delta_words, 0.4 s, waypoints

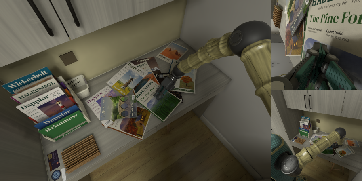R 87 872 530, -64 58 -50, 46 81 36, 0. Base. Camera 909, -6 83 56, 100 7 0

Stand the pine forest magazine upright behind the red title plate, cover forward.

R left 1 down 10 near 1 tipaway 0 B500500500
